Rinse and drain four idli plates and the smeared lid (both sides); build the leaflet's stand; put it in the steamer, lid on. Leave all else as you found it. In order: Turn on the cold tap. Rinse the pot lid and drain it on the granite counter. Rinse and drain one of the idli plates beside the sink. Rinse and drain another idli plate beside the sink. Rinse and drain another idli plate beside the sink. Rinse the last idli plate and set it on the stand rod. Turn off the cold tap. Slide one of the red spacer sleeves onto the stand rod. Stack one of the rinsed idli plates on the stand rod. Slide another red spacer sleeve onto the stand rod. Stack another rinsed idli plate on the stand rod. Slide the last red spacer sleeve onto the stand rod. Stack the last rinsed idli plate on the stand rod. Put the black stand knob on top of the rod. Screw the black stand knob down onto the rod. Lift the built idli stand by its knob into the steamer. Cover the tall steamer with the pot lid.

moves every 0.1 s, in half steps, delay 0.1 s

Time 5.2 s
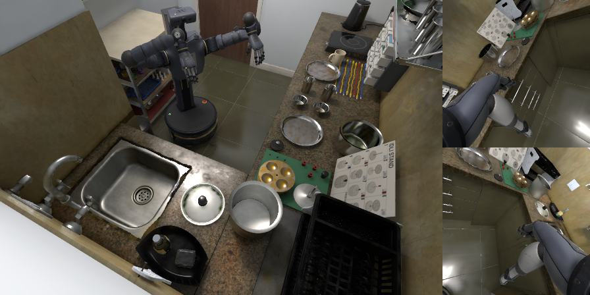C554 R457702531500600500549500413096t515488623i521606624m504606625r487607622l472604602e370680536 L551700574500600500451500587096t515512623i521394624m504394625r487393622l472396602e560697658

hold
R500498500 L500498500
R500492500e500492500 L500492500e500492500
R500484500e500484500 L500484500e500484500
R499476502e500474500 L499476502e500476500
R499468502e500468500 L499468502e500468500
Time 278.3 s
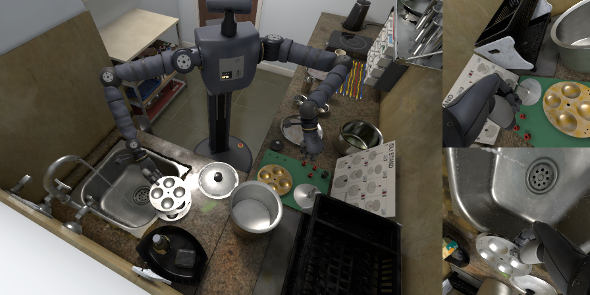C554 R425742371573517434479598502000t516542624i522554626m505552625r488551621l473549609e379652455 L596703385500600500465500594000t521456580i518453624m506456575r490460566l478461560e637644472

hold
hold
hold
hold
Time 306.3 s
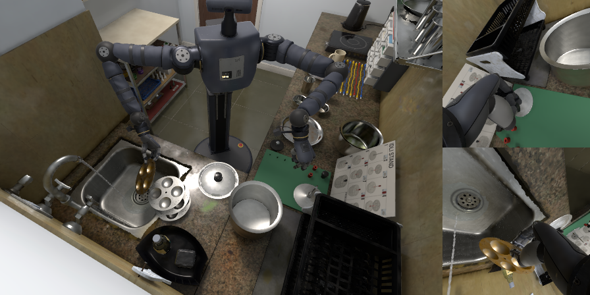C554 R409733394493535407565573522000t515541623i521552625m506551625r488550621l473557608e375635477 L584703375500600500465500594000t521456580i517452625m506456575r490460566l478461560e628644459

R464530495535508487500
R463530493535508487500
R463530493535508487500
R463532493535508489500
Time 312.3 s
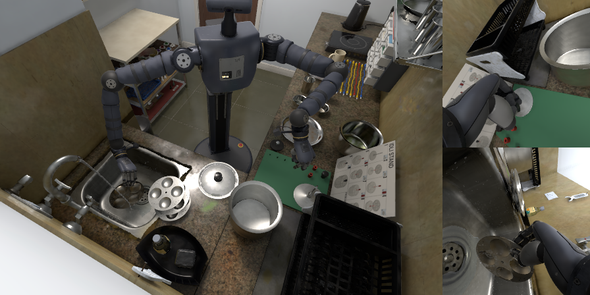C554 R387755377493577436580466450000t516542623i521554625m504551625r488550621l473557608e379656454 L584703375500600500465500594000t521456580i517452625m506456575r490460566l478461560e628644459

R504498506
R502500502
hold
hold
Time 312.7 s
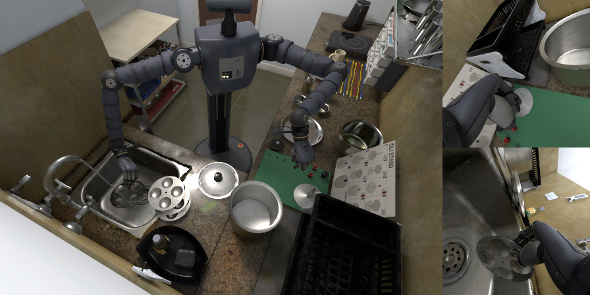C554 R388755378493577436580466450000t516542623i521554625m504551625r488550621l473557608e379656454 L584703375500600500465500594000t521456580i517452625m506456575r490460566l478461560e628644459

hold
hold
hold
R502496502
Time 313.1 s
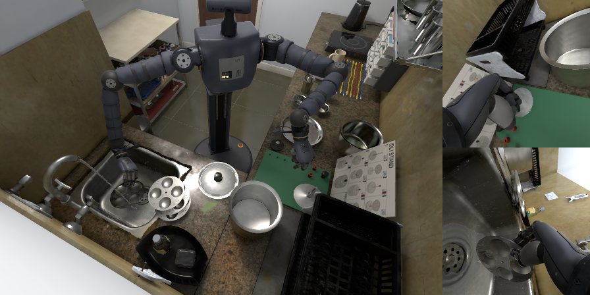C554 R388755378493577436580466450000t516542623i521554625m504551625r488550621l473557608e379656454 L584703375500600500465500594000t521456580i517452625m506456575r490460566l478461560e628644459

hold
R500498500
hold
hold
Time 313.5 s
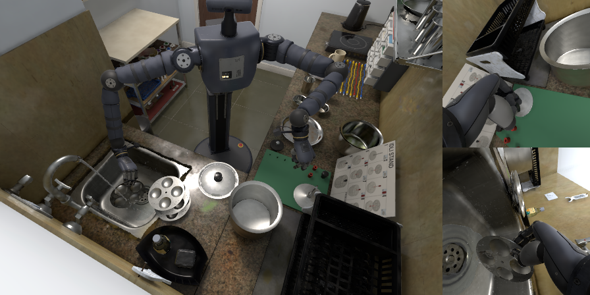C554 R388755378493577436580466450000t516542623i521554625m504551625r488550621l473557608e379656454 L584703375500600500465500594000t521456580i517452625m506456575r490460566l478461560e628644459

hold
hold
hold
hold
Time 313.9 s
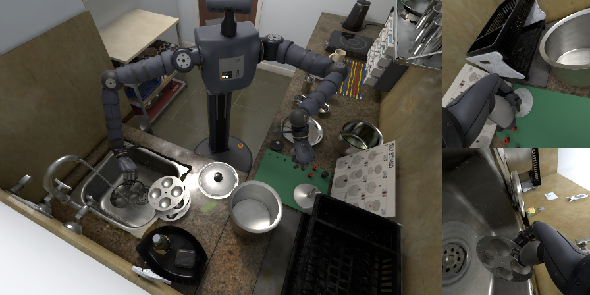C554 R388755378493577436580466450000t516542623i521554625m504551625r488550621l473557608e379656454 L584703375500600500465500594000t521456580i517452625m506456575r490460566l478461560e628644459

hold
hold
hold
hold
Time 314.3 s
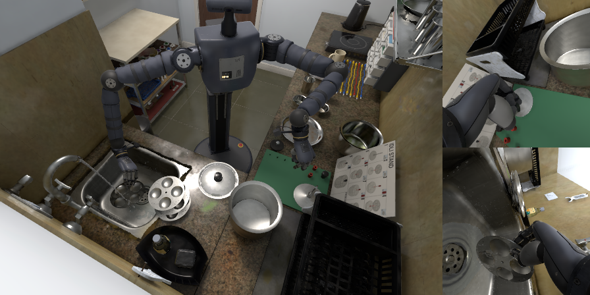C554 R388755378493577436580466450000t516542623i521554625m504551625r488550621l473557608e379656454 L584703374500600500465500594000t521456580i517452625m506456575r490460566l478461560e628644459

hold
hold
hold
hold
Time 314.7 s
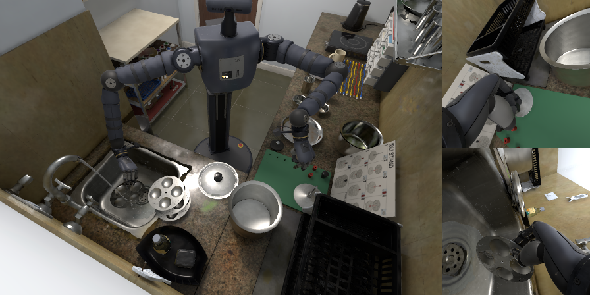C554 R388755378493577436580466450000t516542623i521554625m504551625r488550621l473557608e379656454 L584703375500600500465500594000t521456580i517452625m506456575r490460566l478461560e628644459

hold
hold
hold
hold
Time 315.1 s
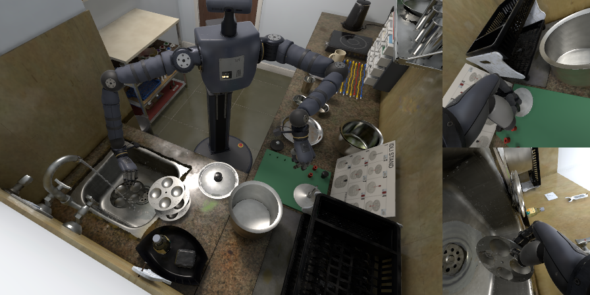C554 R388755378493577436580466450000t516542623i521554625m504551625r488550621l473557608e379656454 L584703375500600500465500594000t521456580i517452625m506456575r490460566l478461560e628644459

hold
hold
hold
hold
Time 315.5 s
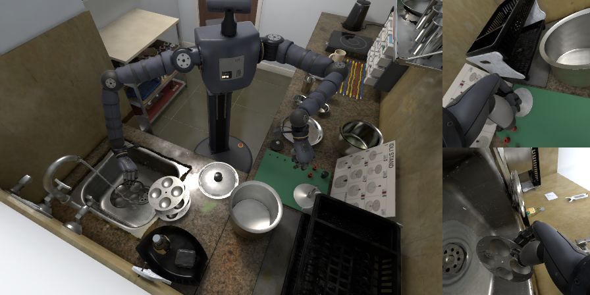C554 R388755378493577436580466450000t516542623i521554625m504551625r488550621l473557608e379656454 L584703375500600500465500594000t521456580i517452625m506456575r490460566l478461560e628644459

hold
hold
hold
hold
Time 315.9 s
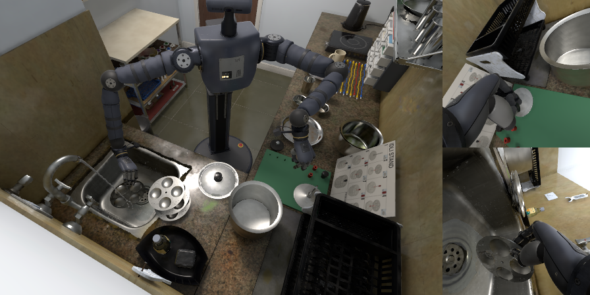C554 R388755378493577436580466450000t516542623i521554625m504551625r488550621l473557608e379656454 L584703375500600500465500594000t521456580i517452625m506456575r490460566l478461560e628644459

hold
hold
hold
hold
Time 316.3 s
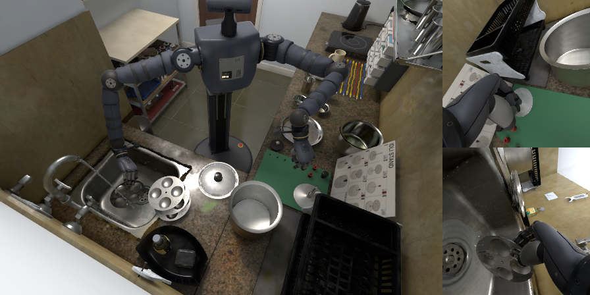C554 R388755378493577436580466450000t516542623i521554625m504551625r488550621l473557608e379656454 L584703375500600500465500594000t521456580i517452625m506456575r490460566l478461560e628644459

hold
hold
hold
hold
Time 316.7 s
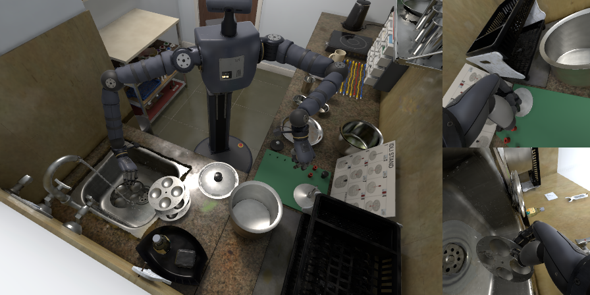C554 R388755378493577436580466450000t516542623i521554625m504551625r488550621l473557608e379656454 L584703375500600500465500594000t521456580i517452625m506456575r490460566l478461560e628644459

hold
hold
hold
hold
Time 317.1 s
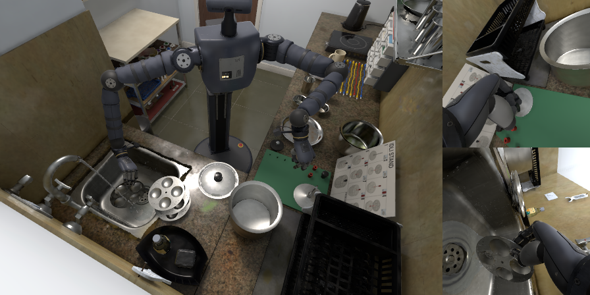C554 R388755378493577436580466450000t516542623i521554625m504551625r488550621l473557608e379656454 L584703375500600500465500594000t521456580i517452625m506456575r490460566l478461560e628644459

hold
hold
hold
hold
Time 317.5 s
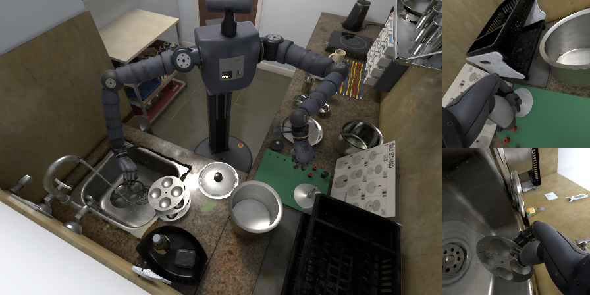C554 R388755378493577436580466450000t516542623i521554625m504551625r488550621l473557608e379656454 L584703375500600500465500594000t521456580i517452625m506456575r490460566l478461560e628644459

hold
hold
hold
hold
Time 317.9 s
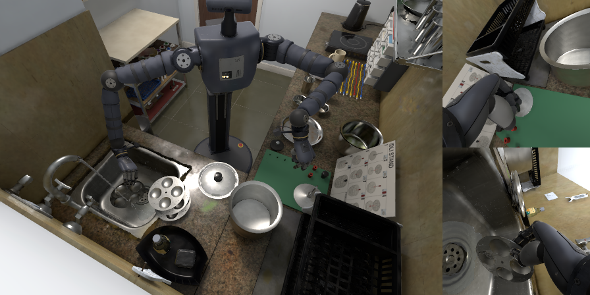C554 R388755378493577436580466450000t516542623i521554625m504551625r488550621l473557608e379656454 L584703375500600500465500594000t521456580i517452625m506456575r490460566l478461560e628644459

hold
hold
hold
hold
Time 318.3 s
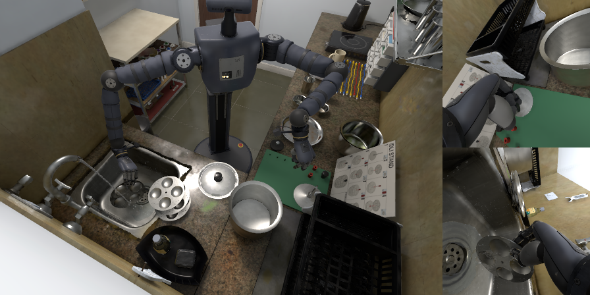C554 R388755378493577436580466450000t516542623i521554625m504551625r488550621l473557608e379656454 L584703375500600500465500594000t521456580i517452625m506456575r490460566l478461560e628644459

hold
hold
hold
hold
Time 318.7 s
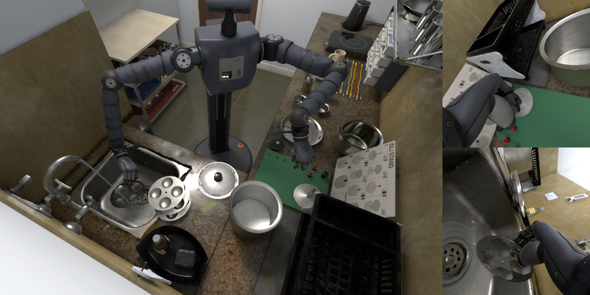C554 R388755378493577436580466450000t516542623i521554625m504551625r488550621l473557608e379656454 L584703375500600500465500594000t521456580i517452625m506456575r490460566l478461560e628644459

hold
hold
hold
hold
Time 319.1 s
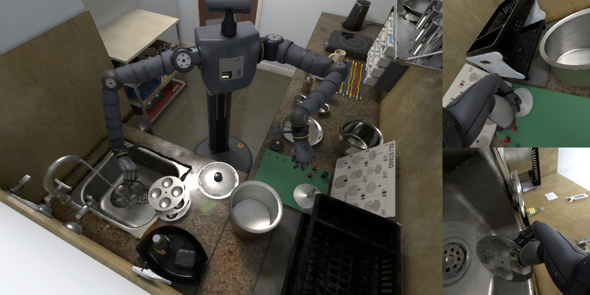C554 R388755378493577436580466450000t516542623i521554625m504551625r488550621l473557608e379656454 L584703375500600500465500594000t521456580i517452625m506456575r490460566l478461560e628644459

hold
hold
hold
hold
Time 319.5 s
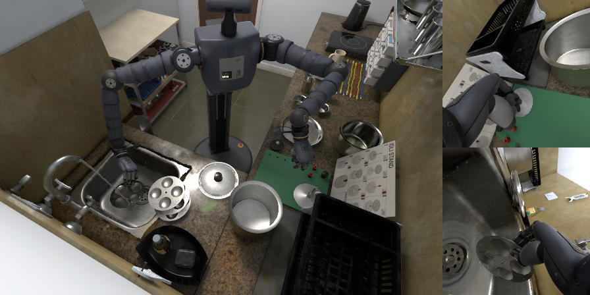C554 R388755378493577436580466450000t516542623i521554625m504551625r488550621l473557608e379656454 L584703375500600500465500594000t521456580i517452625m506456575r490460566l478461560e628644459

hold
hold
hold
hold
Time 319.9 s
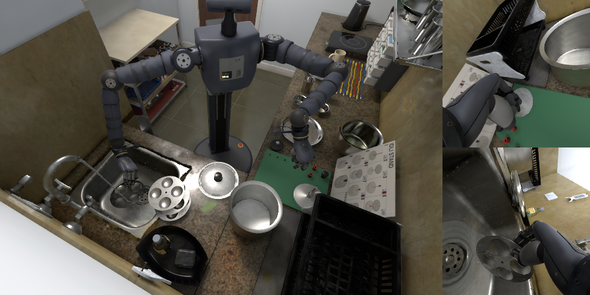C554 R388755378493577436580466450000t516542623i521554625m504551625r488550621l473557608e379656454 L584703375500600500465500594000t521456580i517452625m506456575r490460566l478461560e628644459

hold
hold
hold
hold
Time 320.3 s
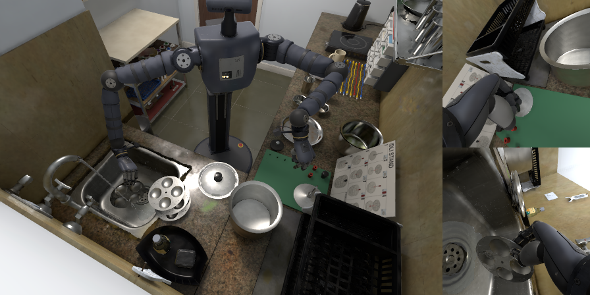C554 R388755378493577436580466450000t516542623i521554625m504551625r488550621l473557608e379656454 L584703375500600500465500594000t521456580i517452625m506456575r490460566l478461560e628644459

hold
hold
hold
Lt500500501i500498500
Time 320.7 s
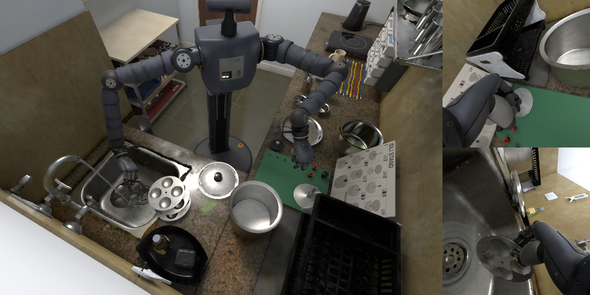C554 R388755378493577436580466450000t516542623i521554625m504551625r488550621l473557608e379656454 L584703375500600500465500594000t521456580i517452625m506456575r490460566l478461560e628644459

Lt499500513i499485504m500499509
Lt497514535i500470505m499488532
Lt495542542i503457502m499467546l501500500
Lt495553529i505459497m500446539
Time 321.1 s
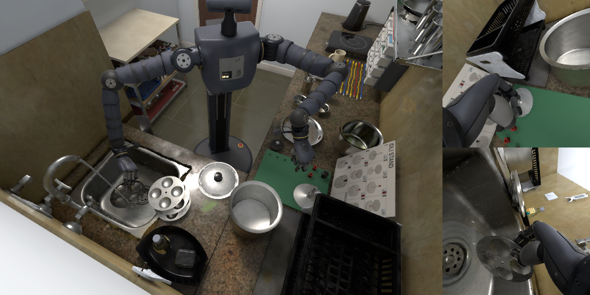C554 R388755378493577436580466450000t516542623i521554625m504551625r488550621l473557608e379656454 L584703375500600500465500594018t518468614i517424629m505446606r490460566l478461560e628644459

Lt497543509i505475496m501453519l501500500
Lt499520498i505485496m501469504
Lt499507498i503493498m501485500
hold
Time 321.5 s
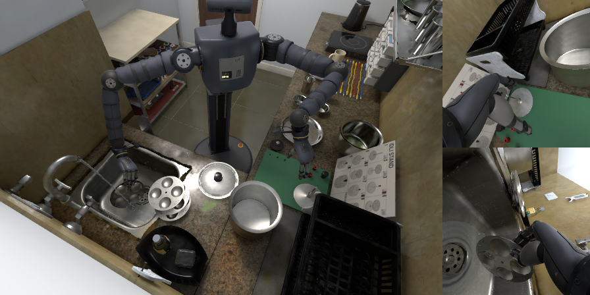C554 R388755378493577436580466450000t516542623i521554625m504551625r488550621l473557608e379656454 L584703375500600500465500594096t515510623i523395625m506397626r490460566l478461560e628644459

hold
Lt500501500
hold
hold
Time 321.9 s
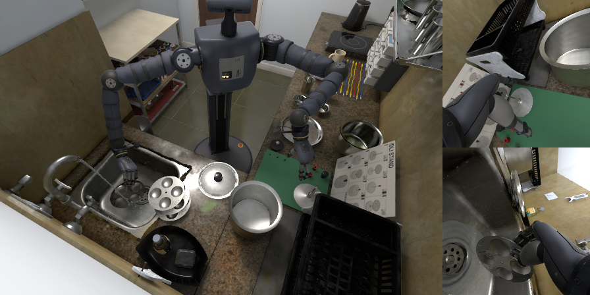C554 R388755378493577436580466450000t516542623i521554625m504551625r488550621l473557608e379656454 L584703375500600500465500594096t515512623i524394624m506394626r490460566l478461560e628644459

hold
R526496498501488510500 L510500501508512499500t500498501i500502501m500502500
R552492498501476520500 L518500501518524499500t500490501i500510501m500510499
R566490497502470524500 L524500498520528499500t500489501i500511501m500512500
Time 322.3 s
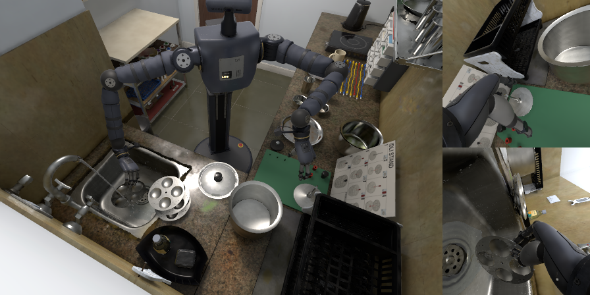C554 R393754377493577436586472457000t516542623i521554625m504551625r488550621l473557608e379654455 L586703375501600506473494596096t515509624i524398625m506397625r490460566l478461560e629644459

R560490498502472524500 L526502498520528501500t500487501i500512500m500512500
R542490501501478520500 L530502500520528501500t500488500i500511500m500512500
R525492506503484514500 L534500502520530501500t500487500i500512500m500512500
R511492509503488508500 L546502505520530503500t500488500i500512500m500512500
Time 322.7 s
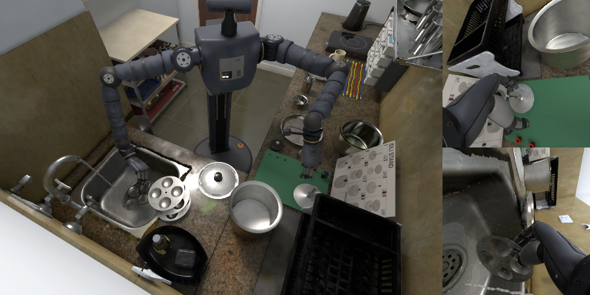C554 R403753378492577436595486472000t516542623i521554625m504551625r488550621l473557608e378651456 L592704375503598521494479598065t515493624i524414626m506413625r490460566l478461560e628643459

R505490512500490506500 L563504508518528505500t500488500i500511500m500512500
R503490512500492506500 L583506508513522507500t500489500i500511500m500512500
R505490512501492508500e496494504 L597506511507520508500t500492500i500505500m500505500e520508525
R505490512501492508500 L603504513499518510500t500498500i500505500m500504500
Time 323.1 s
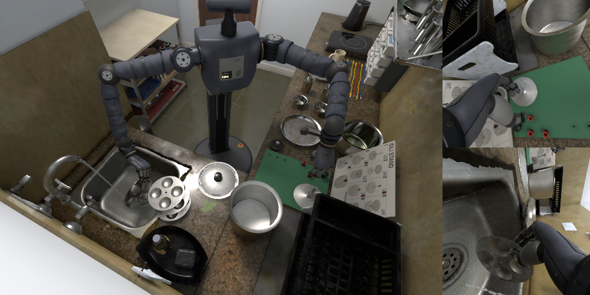C554 R404751380493577436597491478000t516542623i521554625m504551625r488550621l473557608e378649457 L608705377503595530512470595038t515480625i524427626m506427625r490460566l478461560e631646463

R507488512501492510500 L601502513489520511500t500501500i500501500m500501500
R509482513499490518500 L589502514483522509500t501494499i500505499m500505499r500500499l501500499
R515474515498490526500 L573502513478524508500t500498500i500501500m500501500r500499500l501500500
R519470517498490532500 L559502510476526506500t500492499i500504499m500504499r500500499l500500499
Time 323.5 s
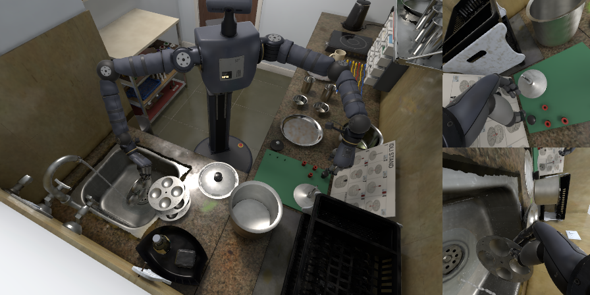C554 R405747383487575435599504485000t516542623i521554625m504551625r488550621l473557608e377645460 L627705379500598519529482594031t515476624i524430625m506430625r490460566l479461559e637650471

R521468519499490536500 L549502511476528504500t500501500i500499500m500499500r500500501l500500501
R521468519497488536500 L539502509478528502500t500502500l500500501
R523470516497488536500 L533502508478524502500l501500500
R525472516495488536500 L520500505486516501500
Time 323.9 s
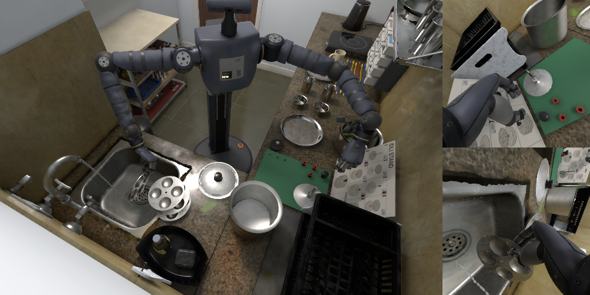C554 R410740386473569432595530492000t516542623i521554625m504551625r488550621l473557608e376639465 L636706380500600502547498588033t515477624i524430625m506429625r490460567l479461560e639654477

R527472516492490535500 L508500501r500500499
R529472516490488535500e497500514
R529474516488488535500
R531476514486488533500
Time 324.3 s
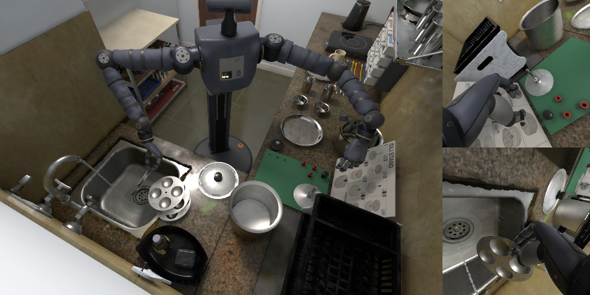C554 R415734389463555425585553498000t516542623i521554625m504551625r488550621l473557608e375640469 L637706380500600500549500587034t515478624i524429625m506429625r490460566l479461559e640655478

R535474512484488531500
R537476511484486531500
R539476511482484529500
R543478509480482527500
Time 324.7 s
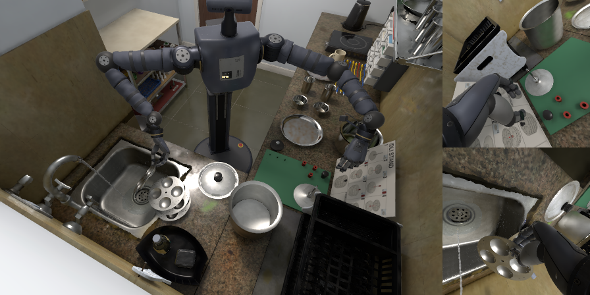C554 R423728391461537416570571498000t516542623i521554625m504551625r488550621l473557608e375642466 L637706380500600500549500587034t515478624i524429625m506429625r490460566l479461559e640655478

R547480507480482526500
R553482506478482526500
R555482506476480524500
R559482506477478522500
